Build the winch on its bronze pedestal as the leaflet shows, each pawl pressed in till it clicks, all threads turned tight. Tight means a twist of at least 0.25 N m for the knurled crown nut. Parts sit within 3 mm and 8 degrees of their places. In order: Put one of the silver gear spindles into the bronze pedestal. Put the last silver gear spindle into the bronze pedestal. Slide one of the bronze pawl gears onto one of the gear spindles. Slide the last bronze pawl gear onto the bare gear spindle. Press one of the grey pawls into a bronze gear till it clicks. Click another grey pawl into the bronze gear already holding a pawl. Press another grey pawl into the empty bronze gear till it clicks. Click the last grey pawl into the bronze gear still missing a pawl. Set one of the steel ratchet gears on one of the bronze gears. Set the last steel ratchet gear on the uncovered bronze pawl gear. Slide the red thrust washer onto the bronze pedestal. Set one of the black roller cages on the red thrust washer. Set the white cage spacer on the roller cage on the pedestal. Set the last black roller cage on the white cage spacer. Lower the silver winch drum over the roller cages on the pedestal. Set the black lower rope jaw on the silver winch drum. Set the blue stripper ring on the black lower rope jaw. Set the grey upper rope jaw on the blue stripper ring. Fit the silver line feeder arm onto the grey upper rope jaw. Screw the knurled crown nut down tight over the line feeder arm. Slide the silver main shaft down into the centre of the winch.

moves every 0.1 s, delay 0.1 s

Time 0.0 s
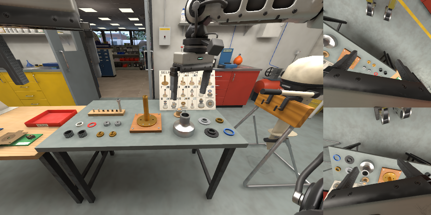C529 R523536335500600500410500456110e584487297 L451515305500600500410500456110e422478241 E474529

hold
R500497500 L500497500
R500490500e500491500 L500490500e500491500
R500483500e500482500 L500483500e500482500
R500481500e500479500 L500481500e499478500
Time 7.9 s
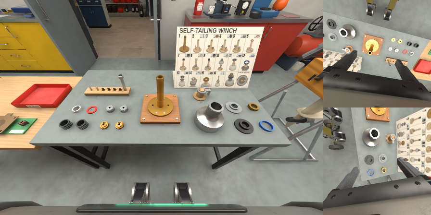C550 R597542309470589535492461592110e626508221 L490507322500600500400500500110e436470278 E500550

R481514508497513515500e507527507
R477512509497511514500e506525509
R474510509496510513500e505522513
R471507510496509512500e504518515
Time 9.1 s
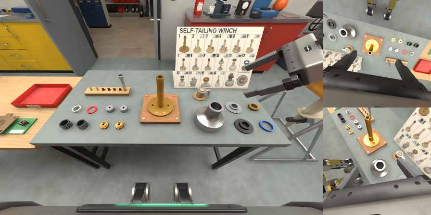C550 R562550319444575535541488590110e630529240 L490507321500600500400500500110e436471278 E500550

R479500500496503503500e497494513
R479498500496504502500e497493513
R483499499496503501500e497492511
R487500499497503501500e498493508
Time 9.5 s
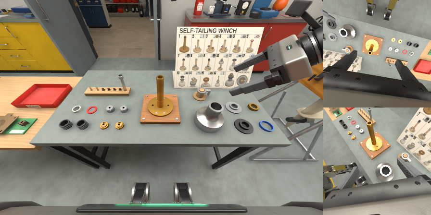C550 R553550319444575533546495589110e629527246 L490508322500600500400500500110e436471278 E500550

R489500499498503501500e498494506
R491500499498502500500
R493500499498501500500
R495500499498501500500
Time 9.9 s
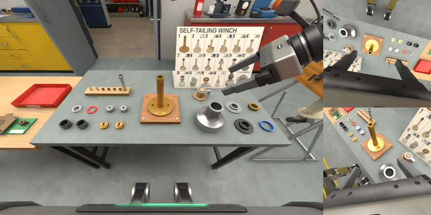C550 R548550318444576533549499587110e628524249 L490507322500600500400500500110e436470278 E500550

R497500499
R498499500500501500500
hold
hold
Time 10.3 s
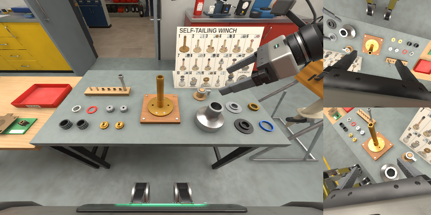C550 R547550318445577532551500586110e628523251 L490507321500600500400500500110e436470278 E500550

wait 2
L499501502
L497502505501500500500
L496503508503500501500
L494505511504500501500
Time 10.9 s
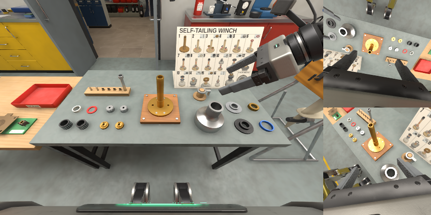C550 R547550318445577533550500586110e628523251 L489508323499600502400499500110e435471278 E500550

L492506514505500501500
L490507518505500502500e493506506
L489508521506501502500e493508508
R500501500 L487509524508501502500e491508507
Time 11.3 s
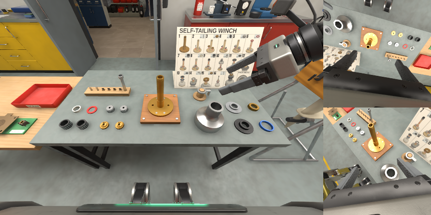C550 R547550318445577533551500586110e628523251 L486511330497600509400497500110e434472279 E500550

L484510526509501503500e490508506
L483510528510501504500e490508507
L481511531511501504500e489510507
L479512533511502505500e488512508
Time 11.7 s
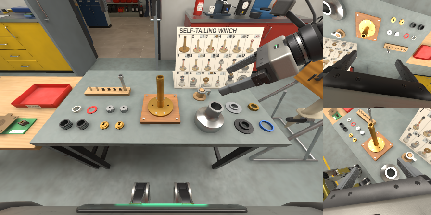C550 R547550318445577533551500586110e628523251 L479515342493597522400493501110e430476283 E500550

L477511534512503505500e487512508
L476511535513503506500e486513507
L474511536514504507500e486515508
L474510537515505508500e485516508
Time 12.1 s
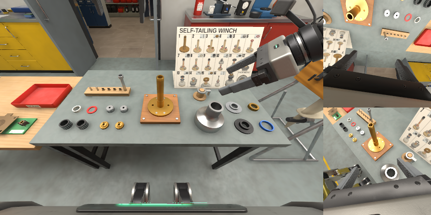C550 R547550318445577533551500586110e628523251 L468520357486591540401484503110e424481286 E500550

L473509537515505509500e484516507
L472508536515506510500e484517507
L472508535515507511500e483519506
L473507534516508512500e483520505
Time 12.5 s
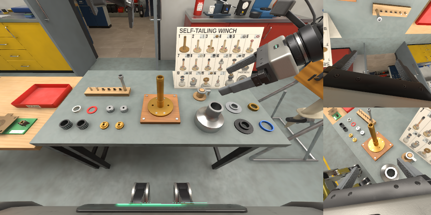C550 R547550318445577533550500586110e628523251 L455525375478575563406467507110e415491290 E500550

L474505532516508514500e483521504
L475504529516509515500e483522503
L477503526516510516500e482523501
L480503523515511517500e482523500
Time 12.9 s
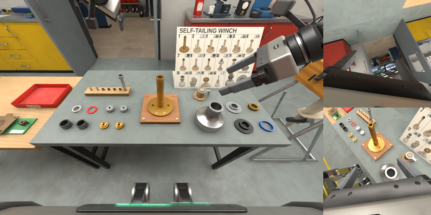C550 R547550318445577533551500586110e628523251 L445527386474555579415448509110e410498291 E500550

L483502520515512518500e482523499
L485502516514512519500e482523497
L488503512514512521500e482525496
L492503508514513522500e482524494
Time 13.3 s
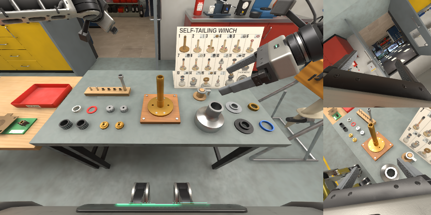C550 R547550318445577533550500586110e628523251 L438528394478530593435424508110e402508290 E500550

L497502504514514522500e483521492
L503497500514515520500e484519491
L511489498515518518500
L516484494516520517500
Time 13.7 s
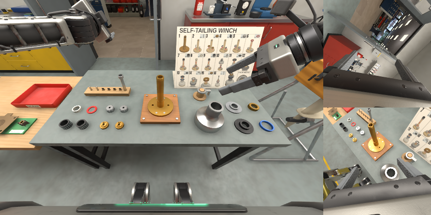C550 R547550318445577533550500586110e628523251 L438527396494504600463407502110e395517287 E500550

L519486490514520518500
L520493486512520519500
L519501483510519521500
L517510481507518522500e488506486
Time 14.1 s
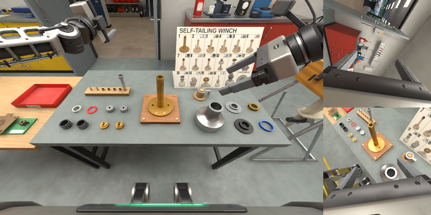C550 R547550318445577532550500586110e628523251 L446523391526488596490401490110e388522282 E500550

Re500497499 L514517480505516523500e489504486
L510523480503515524500e489507486
L505530480502513525500e490509487
L500534481500511526500
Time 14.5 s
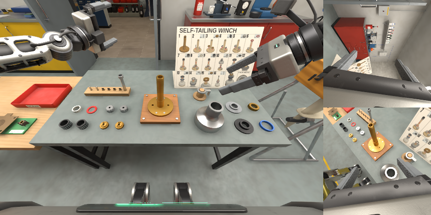C550 R547550318445577533550500586110e628522251 L451532382551496586522404482110e384525276 E500550

L495536482499509527500
L489538483498507526500
L484539485497505525500e492504487
L479538487497503525500e493505488
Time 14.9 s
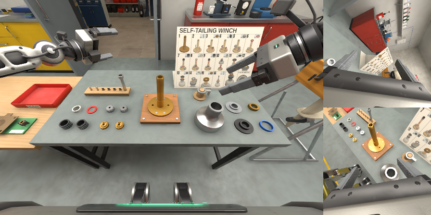C550 R547550318445577532550500586110e628522251 L448548374558520579555419480110e380528270 E500550

L474537488496501525500e493505488
L471534489496500524500e493503488
L468531490496499523500e494502489
L467528491496498521500e494502489
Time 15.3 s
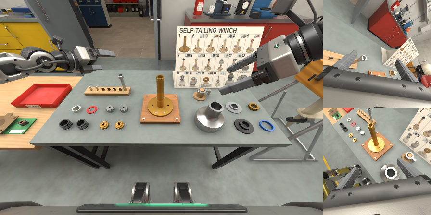C550 R547550318445577533550500586110e628522251 L436564369547544576581444483110e377530265 E500550

Re500500500 L466524492497497520500e496503490
L466520493497497519500e497502491
L466517493497496517500e497501491
L468514493498495515500e497501491
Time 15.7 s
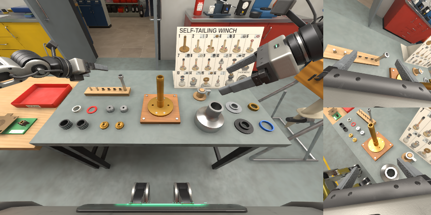C550 R547550318445577533550500586110e628522251 L421574366528559575595469489110e375531260 E500550

L471510494498496514500e498501493
L474508494498496513500e499502495
L477506495498496511500
L480505496499497509500
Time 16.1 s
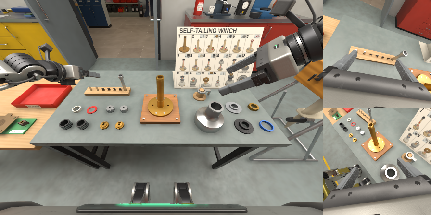C550 R547550318445577533550500586110e628522251 L407579362509566575600491496110e374531256 E500550

L484502497500497507500
L488502497499498505500
L492501498499499503500
L495501499500499502500
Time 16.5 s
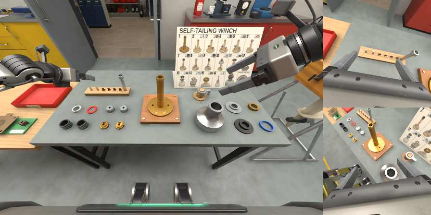C550 R547550318445577533551500586110e628522251 L402579361501567574600499499110e373531255 E500550

hold
L500500500
hold
hold
L501511504500500500460
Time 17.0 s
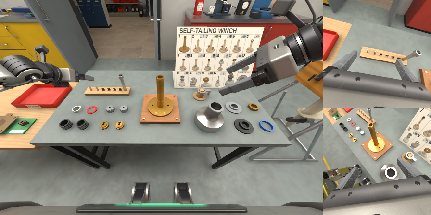C550 R547550318445577533551500586110e628522251 L401580361500567574600500500110e373531255 E500550

L501523509500500500460
L500534514500500500460
L500537516500500499460
L500529513500500499460
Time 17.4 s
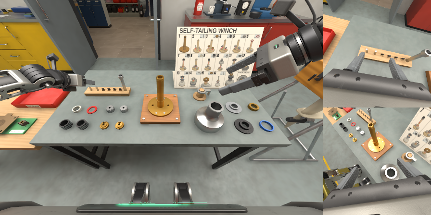C550 R547550318445577533551500586110e628522251 L401591366500567574600500500070e375534259 E500550

L500518508500500500461
L500509504
L500504502
hold
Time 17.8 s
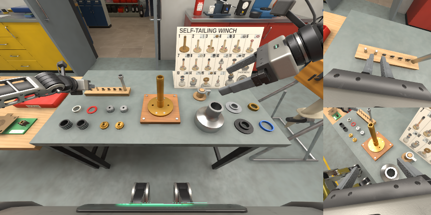C550 R547550318445577533551500586110e628522251 L401598369501567574600500500020e377537264 E500550

hold
L500500500
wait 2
L499506509
L498513518
L498516520
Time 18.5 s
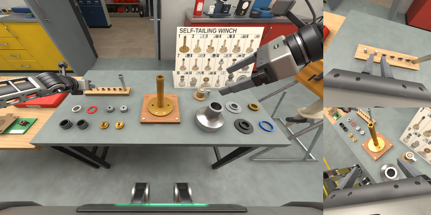C550 R547550318445577533550500586110e628522251 L401599371501567574600500500020e378538266 E500550

L499515517
L500513513e509504513
L500511509e507502510
L500506506
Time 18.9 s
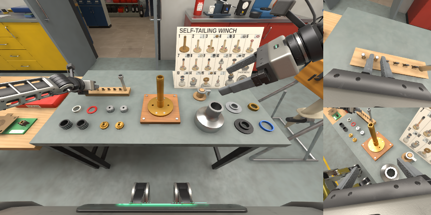C550 R547550318445577533551500586110e628522251 L401606378501567574600500499020e382541273 E500550

L500504503
L499502502
hold
L500500500
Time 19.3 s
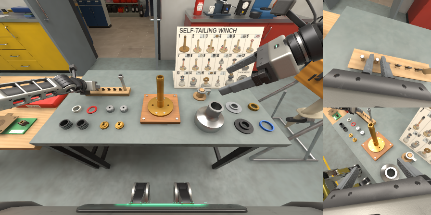C550 R547550318445577533551500586110e628522251 L401608380501567574600500500020e384541275 E500550

hold
L500500500500500501480
hold
hold
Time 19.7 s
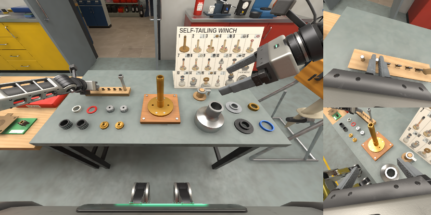C550 R547550318445577533550500586110e628522251 L401607380500567574600500500009e384541275 E500550

hold
L500498500
L500488499
L501478499
L504474497
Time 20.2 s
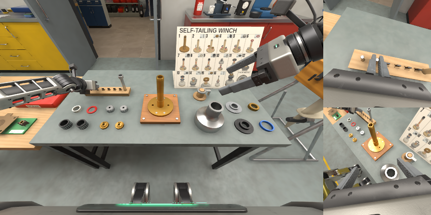C550 R547550318445577532550500586110e628522251 L401606380500567574600500500008e384541275 E500550

L510476493500501500500
L522484486499503500500
L534493478498504500500
L541497473498504500500e495496492
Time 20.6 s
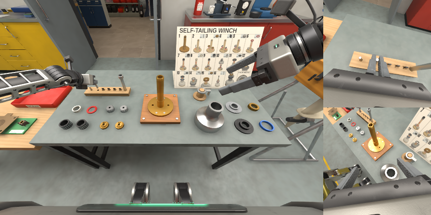C550 R547550318445577533550500586110e628522251 L408596375502568574600501497008e380537271 E500550

L543498470498505500500e497497495
L544498470498505500500e498498497
L545499469497505500500
L545498470497505500500
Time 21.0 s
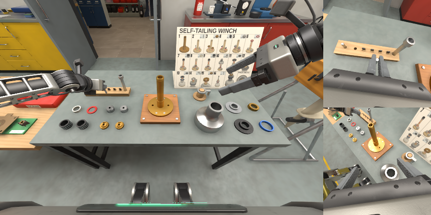C550 R547550318445577533550500586110e628522251 L424595364506569572600501491008e379536269 E500550

L545498470498505500500
L546498471498505500500
L547498472498505500500
L547499474e516505522
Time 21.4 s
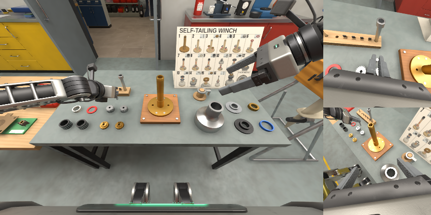C550 R547550318445577533551500586110e628522251 L444594351511572569599500483008e381538272 E500550

L548500477500499500500e522506529
L549500481501497500500
L550500483502495499500
L551500485502494499500
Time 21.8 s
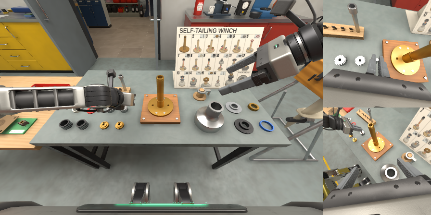C550 R547550318445577533551500586110e628522251 L465594340511572568599501483008e391541284 E500550

L552500487502495500500e552515534
L552499490502495500500e557513530
L552500493502494500500e560508526
L550500498502494499500e560496522
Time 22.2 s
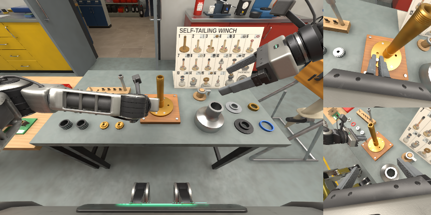C550 R547550318445577533551500586110e628522251 L488593335506570571600500492008e413548298 E500550

L545500505503495499500e554483518
L532500517502497500500e538487510
L520500526e521494504
L509504526500500499500e508499501
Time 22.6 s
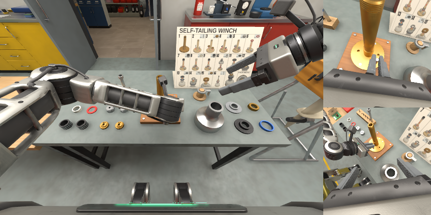C550 R547550318445577533551500586110e628522251 L507594338500567574600500500008e436545306 E500550

L502509521
L499512512
L499511504
L500507500
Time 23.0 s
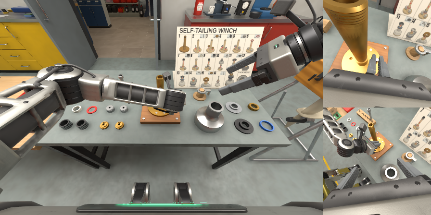C550 R547550318445577533550500586110e628522251 L509597346501567574600499500008e438546306 E500550

L500504500
L500503500
hold
hold
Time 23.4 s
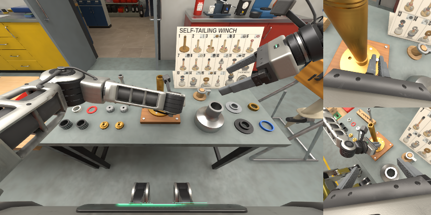C550 R547550318445577533550500586110e628522251 L509599347501567574600499500008e438547306 E500550

hold
L499502502499500500500
L497504503
L497505503
L499506501
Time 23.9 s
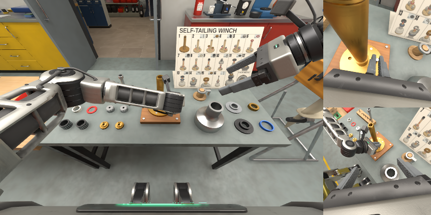C550 R547550318445577533551500586110e628522251 L508600347501568574600499500008e437547305 E500550

L500506500
L500507500
L500505500
L500503500
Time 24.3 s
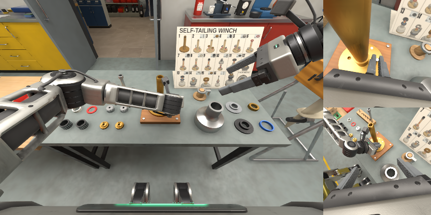C550 R547550318445577533551500586110e628522251 L508603348501568574600499500008e438549305 E500550

L500503500
L500504500
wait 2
L499504500499500500512
hold
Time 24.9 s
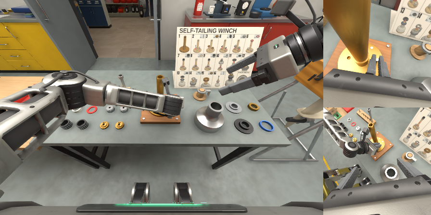C550 R547550318445577533550500586110e628522251 L509603348501567574600499500008e438549305 E500550

hold
hold
L500498499
L500491492
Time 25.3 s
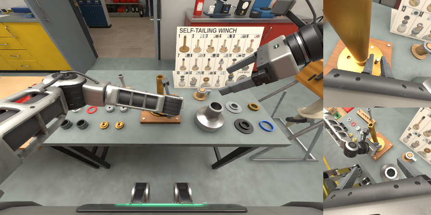C550 R547550318445577533551500586110e628522251 L508604348501568574600499500020e438549305 E500550

L500483484500501500500
L497481475499502500500
L491482470498504500500
L478486476498504500500e474489498
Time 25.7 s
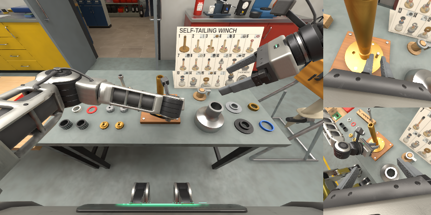C550 R547550318445577533550500586110e628522251 L507597339503569573600499497020e436547305 E500550

L466492487499504500500e462489494
L455496497499504501500e449489488
L449497503498505501500e443487481
L447497508498505501500e442484475
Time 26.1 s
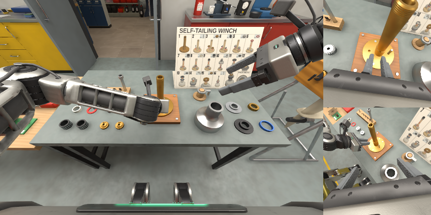C550 R547550318445577532550500586110e628522251 L488593335508570571599500489020e413541300 E500550

L448498511498504501500e445485470
L449497514498504500500e450487465
L449497515498504500500e455488462
L448497516499504501500e461489461
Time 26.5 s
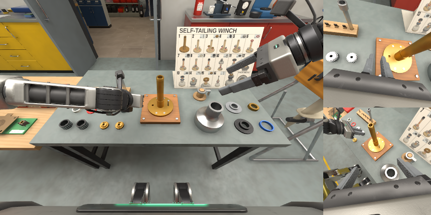C550 R547550318445577533550500586110e628523251 L468592339512572568599500484020e396537289 E500550

L449499517499503501500e469489464
L449499518500500500500
L448499519501497500500
L448499519502495500500
